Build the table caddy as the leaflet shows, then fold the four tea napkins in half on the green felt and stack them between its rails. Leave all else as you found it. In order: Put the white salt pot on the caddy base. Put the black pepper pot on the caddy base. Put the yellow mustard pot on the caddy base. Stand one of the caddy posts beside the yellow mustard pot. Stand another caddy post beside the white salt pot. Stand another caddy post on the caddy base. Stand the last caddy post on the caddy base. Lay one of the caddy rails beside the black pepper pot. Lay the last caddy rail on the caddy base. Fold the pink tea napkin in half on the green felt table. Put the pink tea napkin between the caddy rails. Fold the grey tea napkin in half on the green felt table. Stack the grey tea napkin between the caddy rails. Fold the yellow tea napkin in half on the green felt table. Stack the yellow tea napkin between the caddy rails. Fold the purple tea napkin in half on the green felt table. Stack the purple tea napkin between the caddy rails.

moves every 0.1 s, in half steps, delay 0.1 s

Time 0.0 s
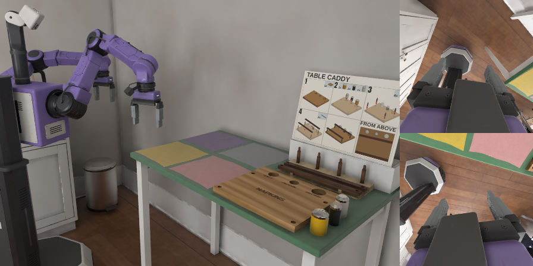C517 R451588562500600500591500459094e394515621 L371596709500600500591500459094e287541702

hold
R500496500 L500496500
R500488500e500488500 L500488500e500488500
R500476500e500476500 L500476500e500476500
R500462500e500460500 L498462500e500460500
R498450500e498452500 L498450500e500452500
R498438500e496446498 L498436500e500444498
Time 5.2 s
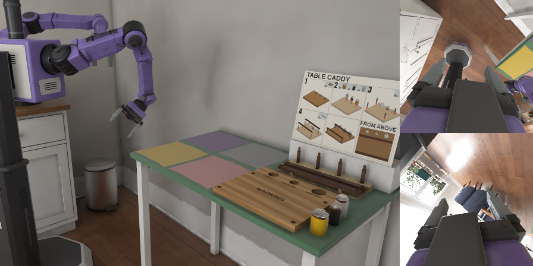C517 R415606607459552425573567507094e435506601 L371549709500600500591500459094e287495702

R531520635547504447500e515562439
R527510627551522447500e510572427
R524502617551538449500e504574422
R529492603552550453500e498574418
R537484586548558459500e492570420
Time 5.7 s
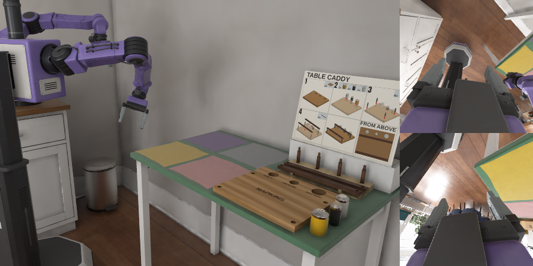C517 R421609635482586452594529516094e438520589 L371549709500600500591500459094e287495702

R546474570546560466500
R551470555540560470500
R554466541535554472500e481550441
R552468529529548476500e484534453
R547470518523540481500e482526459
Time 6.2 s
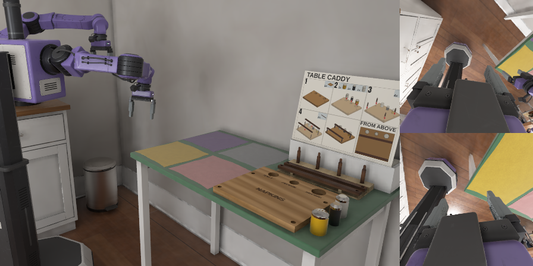C517 R431603648493599488597505478094e435535573 L371549709500600500591500459094e287495702

R537478510517532487500e486518469
R526482505512522491500
R514490501508514496500
hold
hold
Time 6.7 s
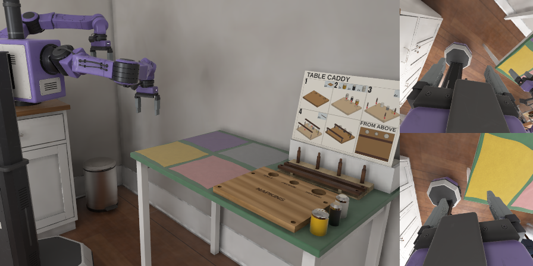C517 R438599650499600500591501459094e432539567 L371549709500600500591500459094e287495702

hold
hold
B500500498
R500500500 B500500493
B500500486
B500500479
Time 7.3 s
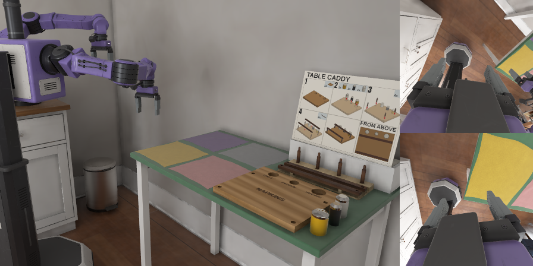C517 R438599649500600500591500458094e432539566 L372549708500600500591500458094e288495702

B500500474
B500500468
R500500498 B500500463
L500500498 B500500457
B500500452
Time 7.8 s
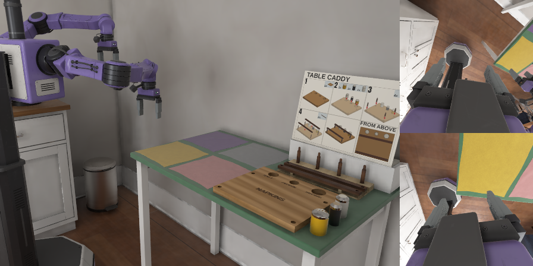C517 R442599634500600500585500448094e427539553 L383549700500600500586500448094e297495703

R500500498 B500500447
B500500443
B500500438
L500500500 B500500433
B500500429
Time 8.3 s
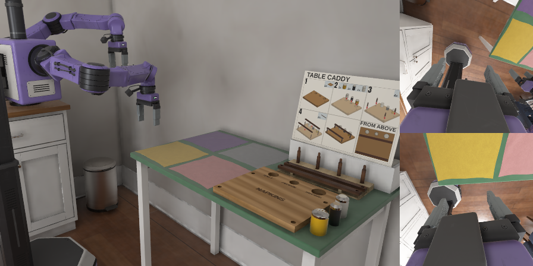C517 R445599605500600500573501432094e414539530 L400549682500600500573500432094e316495702

R500500498 B500500426
L500498498 B500500423
B500500420
B500500417
B500500415
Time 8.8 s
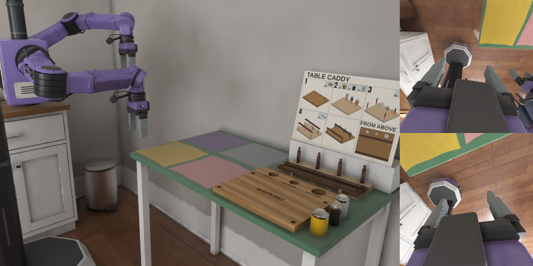C517 R439599566500600501552501414094e389539503 L417549652500600500552500415094e341495695

B500500413
R498498500498500500500 L500500500 B500500412
B500500411
B500500410
L498500500 B500500409
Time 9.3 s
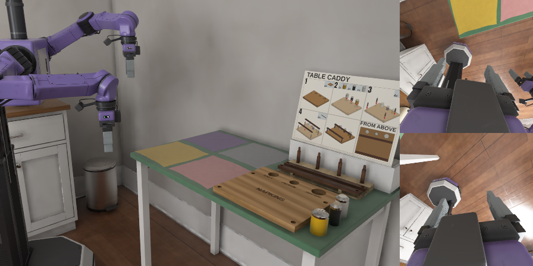C517 R419599525500600500522500403094e353539481 L426549614500600500523500403094e367495679

B500500410
B500500411
B500500412
B500500413
B500500415
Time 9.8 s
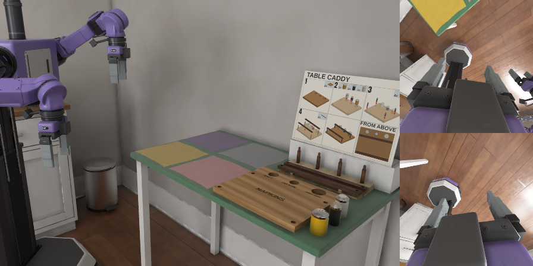C517 R387599493500600500490500400094e310539472 L422549575500600500490500400094e387495655

B500500418
B500500420
B500500423
B500500427
B500500431
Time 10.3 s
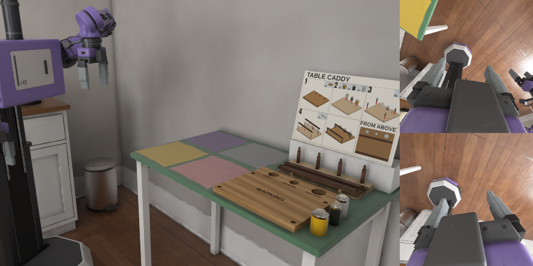C517 R351599473500600500462500408094e271539476 L407549542500600500462500407094e397495628

B500500435
B500500439
L502500502 B500500444
R502500500 B500500449
B500500454
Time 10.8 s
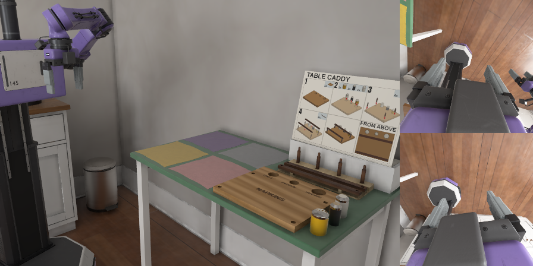C517 R320599466500600500442500418094e241539487 L390549521500600500443500418094e399495606

B500500459
B500500464
B500500470
R502500502 L502498502 B500500476
B500500482
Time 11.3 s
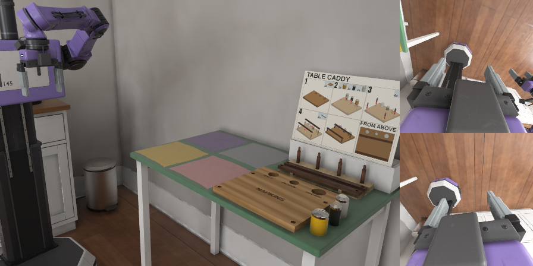C517 R301599465500600500432500427094e225539497 L378549510500600500432500427094e399495592

R504500502 L504500504 B500500488
hold
L502500502 B502500499
B508500500
B517500500
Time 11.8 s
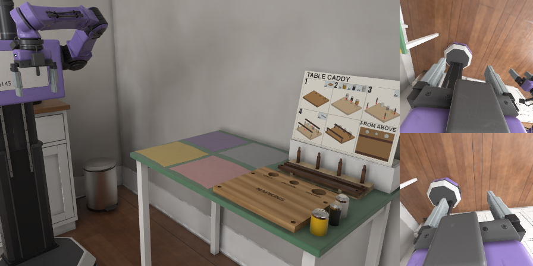C517 R298599465500600500430500429094e221539499 L376549508500600500430500429094e398495589

B525500500
B533500500
B540500500
R502500498 B547500500
B553500500
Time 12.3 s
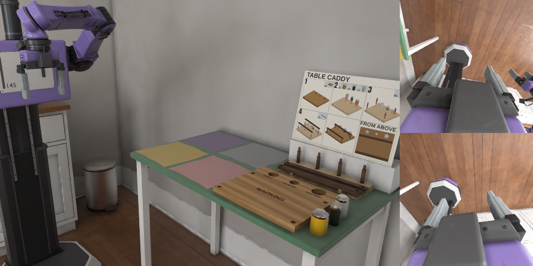C517 R309599454500600500430500429094e231539490 L387549497500600500430500429094e408495579

B559500500
B563500500
B567500500
B571500500
B573500499
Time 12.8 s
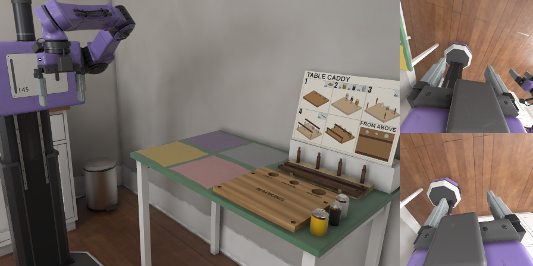C517 R332599431500600500430500429094e253539468 L410549474500600500430500429094e430495557

B574500499
B575500499
B575500500
B573500500
B571500500
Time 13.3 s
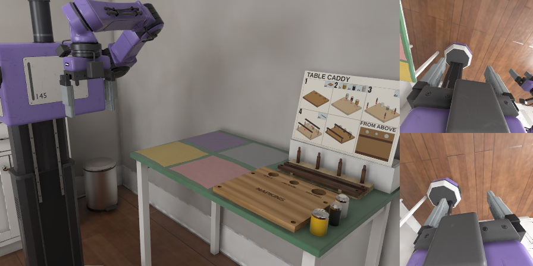C517 R359599404500600500429500429094e280539441 L438549446500600500430500429094e458495530

B568500499
B564500499
B559500499
B554500500
B548500500
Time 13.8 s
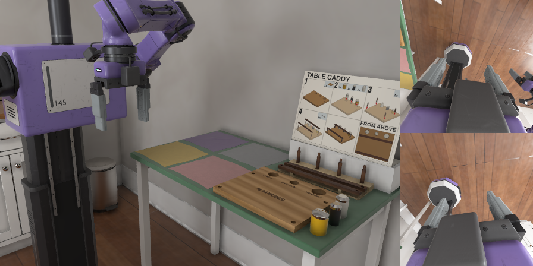C517 R383599380500600500429500429094e305538417 L462549422500600500430500429094e482495506

B541500500
B533500500
L496498504 B525500500
B518500500
B510500500
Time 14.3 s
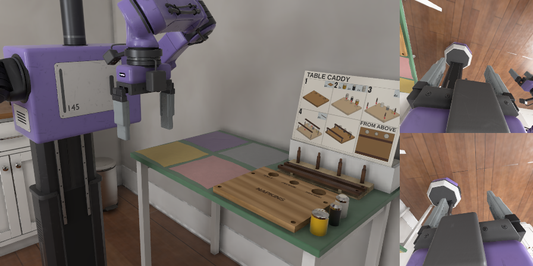C517 R396599367499600500429500429094e319538403 L475549410500600500430500429094e496495491

hold
hold
hold
hold
hold
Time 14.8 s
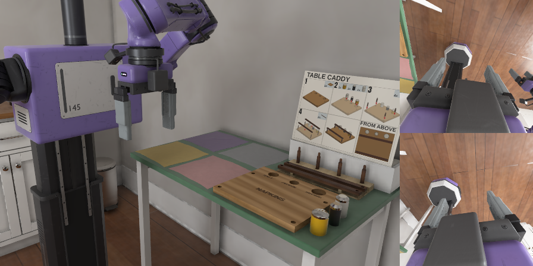C517 R397599366500600500429500429094e321539401 L475549409500600500430500429094e498495490

hold
hold
hold
hold
hold
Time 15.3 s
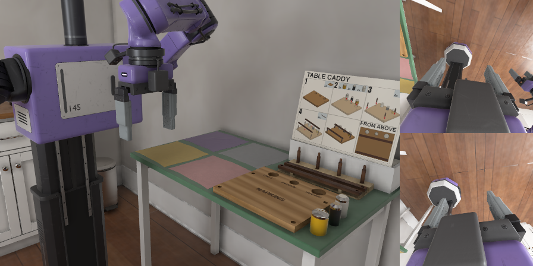C517 R397599366500600500429500429094e321539401 L475549409500600500430500429094e498495490

L502498496496502498500
L504494492492504496500
L505488490486506495500e505488512
L505484486482508493500e503482518
L505480482476510491500e503476522
L505474478471514489500e505474526
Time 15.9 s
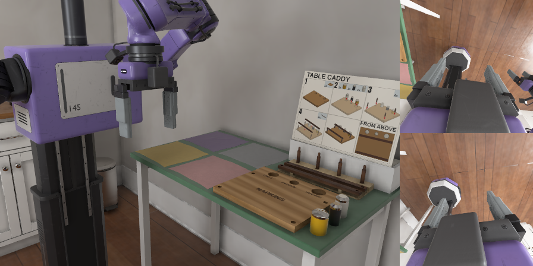C517 R397599366500600500429500429094e321539401 L476548407503600493427497431094e499493491

L503468474467516488500e508472532
L497460472461520488500e508470536
L488452471457522490500e506466542
L481444473453524490500e507464548
L475440475451526491500e507464552
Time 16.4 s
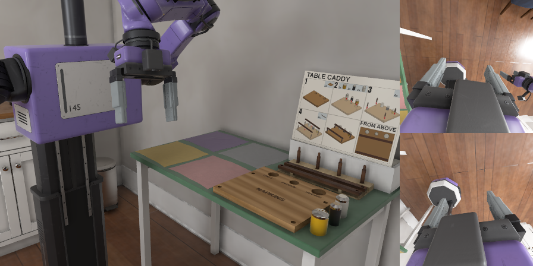C517 R397599366500600500429500429094e321539401 L476540401509594467419488443094e500487498

L473442475447526491500e509468554
L480452471446524493500e511474550
L500472466446518497500e516488543
L524502461446512501500e526502531
L540538462450510507500e533518520
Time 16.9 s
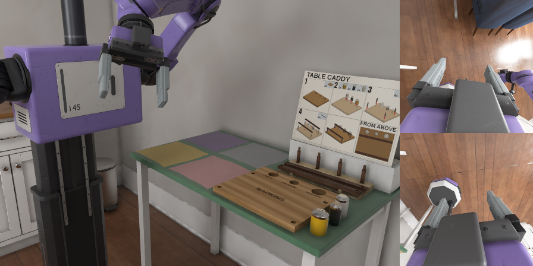C517 R397599366500600500429500429094e321538401 L472529395506574433409476466094e502481509

L541576472459514512500e541530510
L528604493471522520500e542540504
L505620518485530527500e540542504
L482618543496534532500e536538508
L465600564506536536500
